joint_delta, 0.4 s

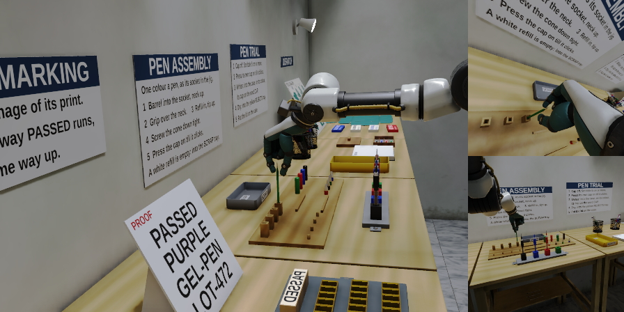R joints 42 4 46 -19 -52 33, 671 -318 124, 8 -4 -100, 88 -46 9, 7, tips 15 31 124, 15 62 125, 7 44 74, -10 40 66, -22 39 60. Torso joints 457. Base. Camera 381 800 394, 33 -92 -20, -94 -33 -5

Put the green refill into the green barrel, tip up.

R500500500500500500494t500507500i500494500m500500500r500500500l500500500 B500500500
